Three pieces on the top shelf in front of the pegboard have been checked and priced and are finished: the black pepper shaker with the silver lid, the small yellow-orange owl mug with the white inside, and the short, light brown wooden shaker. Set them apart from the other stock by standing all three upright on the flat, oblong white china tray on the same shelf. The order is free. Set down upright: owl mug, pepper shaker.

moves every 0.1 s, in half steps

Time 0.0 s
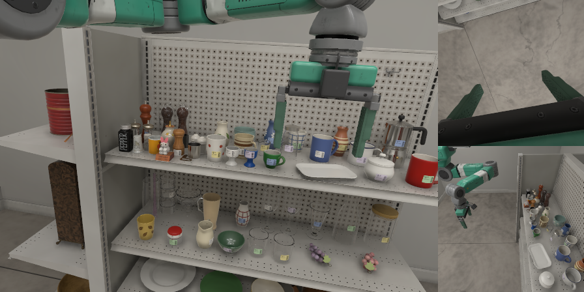C518 R540534349500600500598500481110e470479401

hold
B504500500
B515500500
B530500500
B543500501
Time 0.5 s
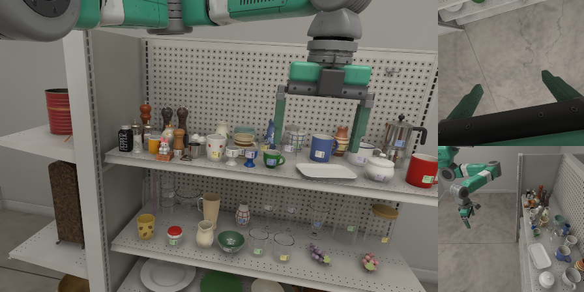C518 R541534357500600500598500481110e472479407

B553500501
B560500501
B562500500
B560500500
B553501500
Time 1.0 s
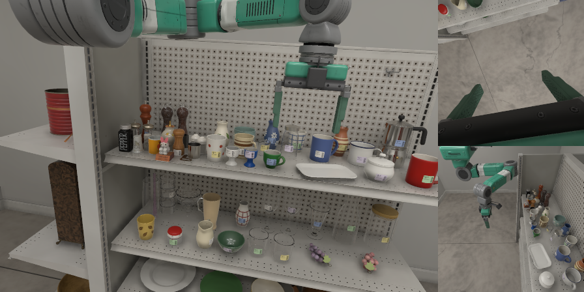C518 R547534388500600500598500481110e477479437

B542501501
B529500501
B514499500
hold
hold
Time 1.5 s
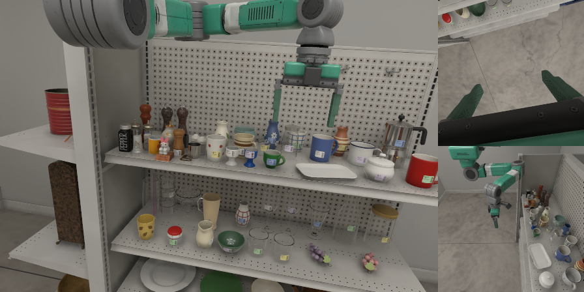C518 R549534398500600500598500481110e480479450

hold
hold
hold
R485502515
R465506531502498500496
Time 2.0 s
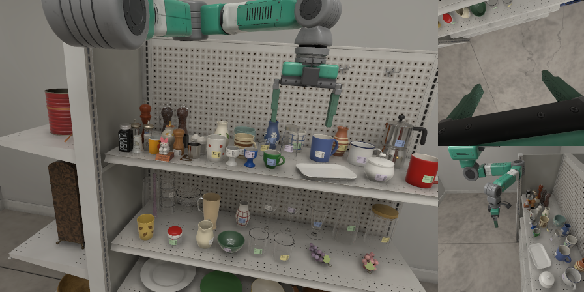C518 R547534400500600500598500481110e478479450

R441510554504498499500
R427512567506498499496
R417512577506496501500
R414512580508494500497
R410514585508494500500
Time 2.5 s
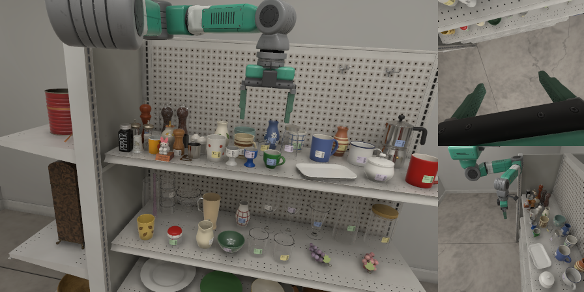C518 R528537417501600506599500485099e454479454

R410514583508494498496
R412514582510494500500
R412514582510494500495e385508475
R414512582510496500500e390510468
R412512582510494500496
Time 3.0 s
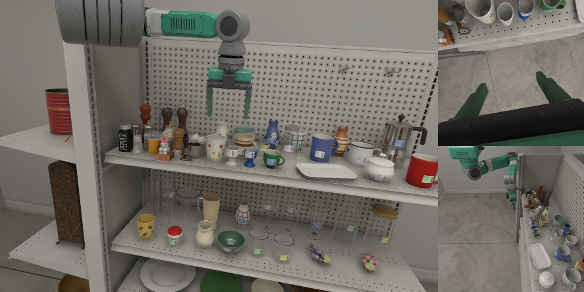C518 R506541438502599513599500489086e423481449

R412514582510494500500
R412514582512494500496
R410512583512494500500
R412512582510494500496
R412512582510494500500e426512445
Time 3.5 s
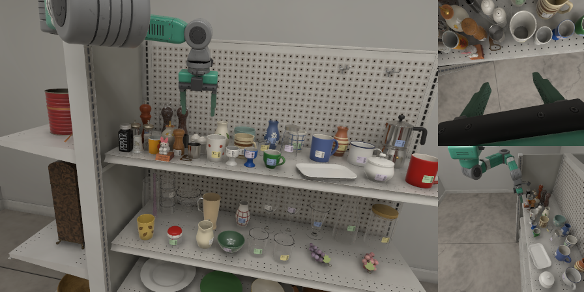C518 R484544459501598522600500494078e400481437

R412512582510494500496e437512447
R412514580510496500500
R410512583510496500496
R412512582510496500500
R414514582510496500497
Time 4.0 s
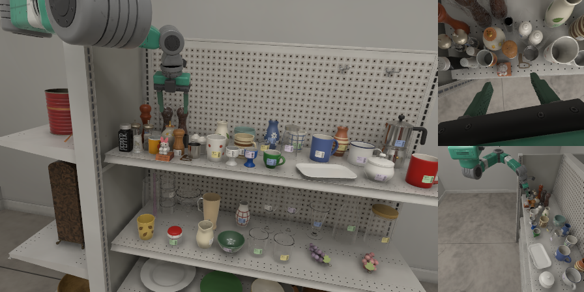C518 R462547479501596529600500498067e386484424

R416524580508498500500
R419534575508500500500
R433556562e484542479
R450574546504500499500
R474574525
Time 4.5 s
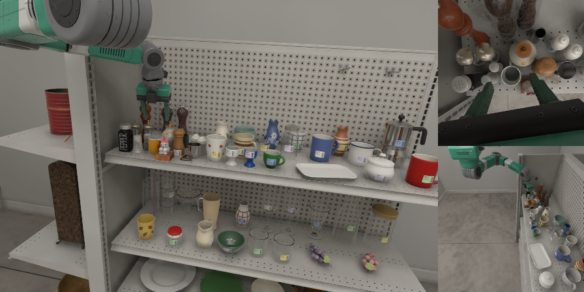C518 R445560494501594533600500498067e381491418

R488558512
R501534504
hold
R502502500
R500500500
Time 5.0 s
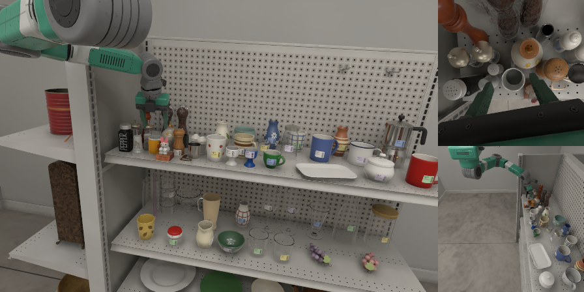C518 R445566495501594534600500498067e381495418

hold
R502510500
R502530500
R502550500
R502560500
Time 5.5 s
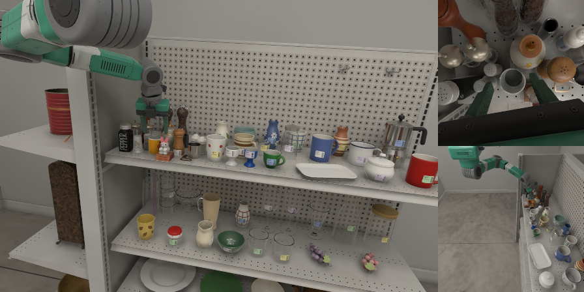C518 R445573495501594534600500498067e382497418

R502556500
R502544500
R500530500
R500514500
R500504500
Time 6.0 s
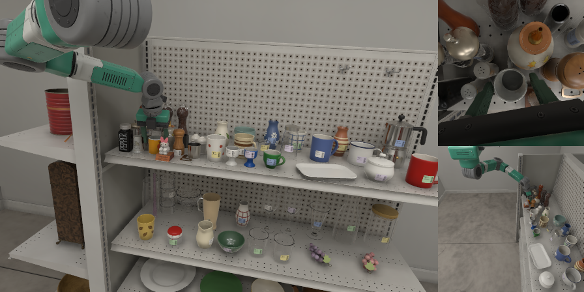C518 R445581495501594534600500498067e383503419

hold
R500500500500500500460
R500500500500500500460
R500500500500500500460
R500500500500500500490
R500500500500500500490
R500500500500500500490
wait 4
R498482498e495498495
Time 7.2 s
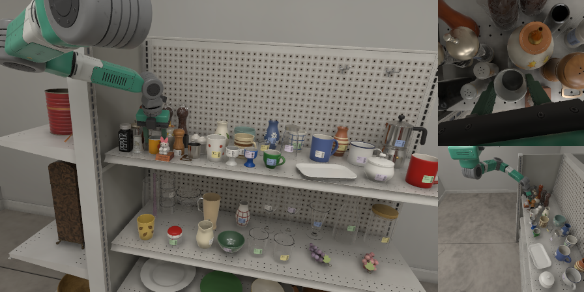C518 R445581495501594534600500498054e383503419

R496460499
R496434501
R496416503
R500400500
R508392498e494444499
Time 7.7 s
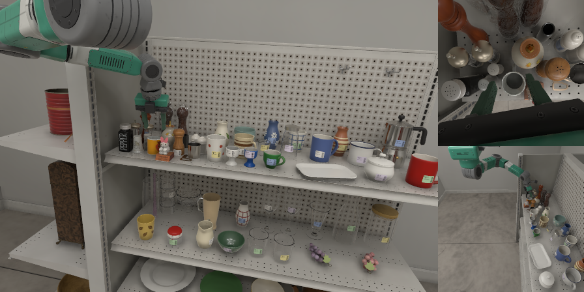C518 R444564495501594534600500498049e381493418

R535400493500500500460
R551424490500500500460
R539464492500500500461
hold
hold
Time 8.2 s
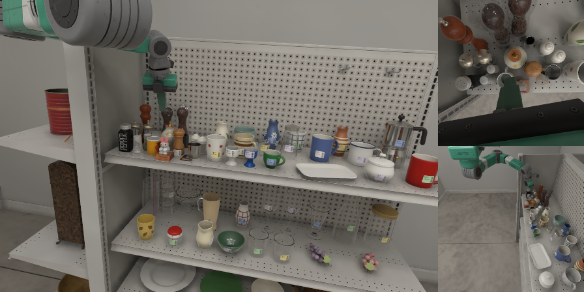C518 R452549494500594534600500498000e383486421

R498500500500498500539
R489504498500486500500
R481508496500472500540
R474516493500466500540
R474526493500470500527
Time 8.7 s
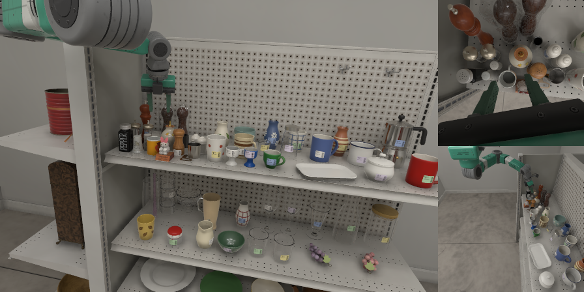C518 R449551493495594534599500513060e383486421

R476550492
R478568494500494500500
R487570494
R493556497
R500534498
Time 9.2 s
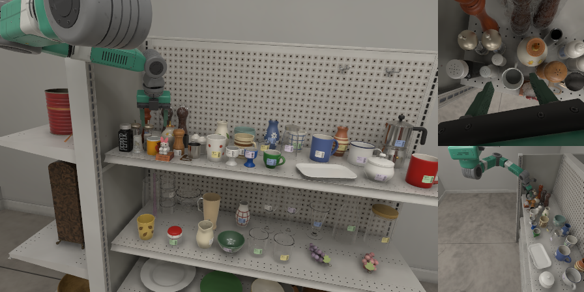C518 R444565492493594534598500521067e382493419

R500512500
hold
hold
R500520500e502518500
R500542502e507530503
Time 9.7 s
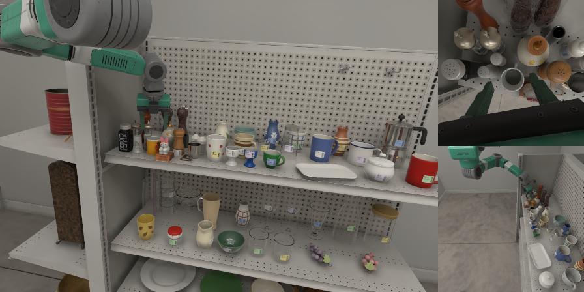C518 R444567492493594534598500521067e382495419

R500556500e506536501
R500556502
R500550500
R500538500
R500520500
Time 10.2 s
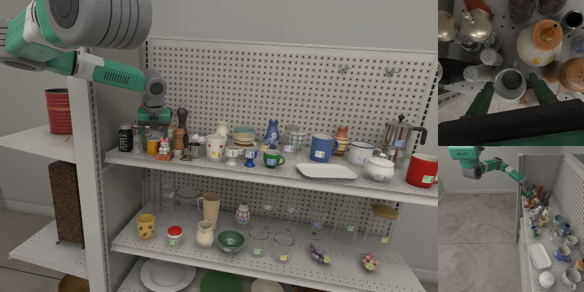C518 R444580492493594534598500520067e384502419

hold
hold
R500500500500500500460
R500500500500500500460
R500500500500500500460
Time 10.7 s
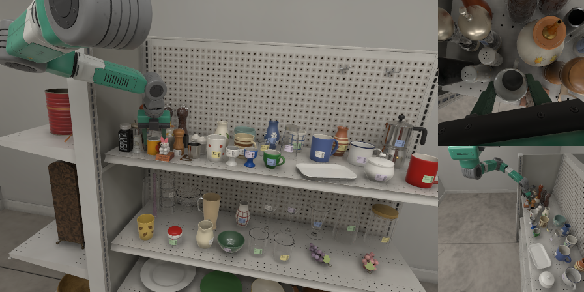C518 R444581492493594534598500520055e384503419

R500500500500500500490
R500500500500500500490
R500500500500500500490
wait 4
R500482500
R500460500
R498434500
R500416500e491458498
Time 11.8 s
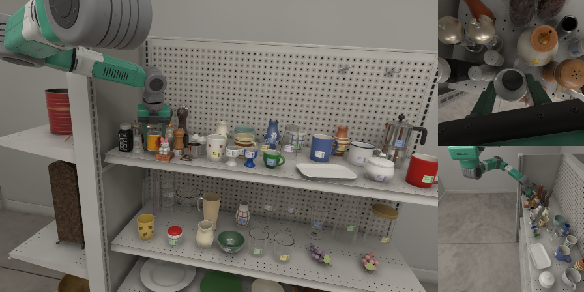C518 R444574492493594534598500521054e383498419

R502400502e491448498
R510392500e499444504
R534400495e512448518
R565420487
R594450482
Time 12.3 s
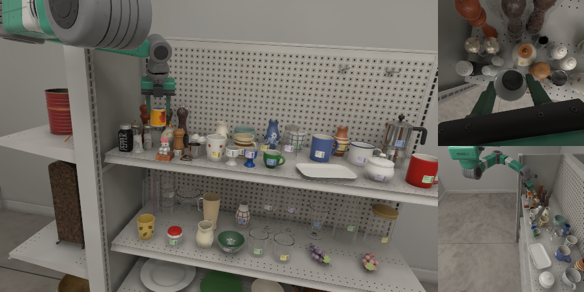C518 R450550491493594534598500521054e384486422

R610480479
R618498477
R618502477e576510567
R618504477
R618504477
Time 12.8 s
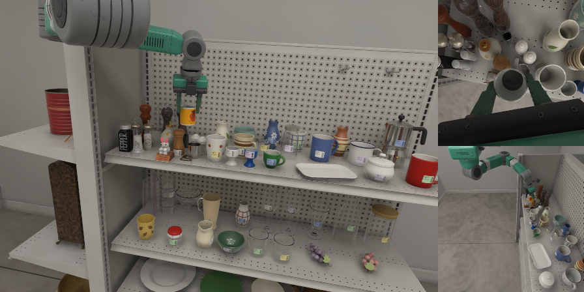C518 R478548485493594534598500521054e401486438

R618504477
R617504475
R617504475e604514545
R616502477
R616504477
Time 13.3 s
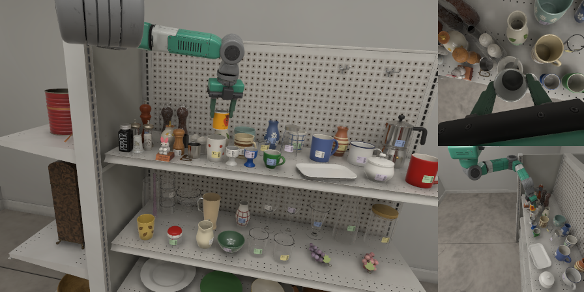C518 R508549479493594533598500521054e426488450

R616504477
R615506476
R615506476
R615508476e613514503
R616508477e611516495
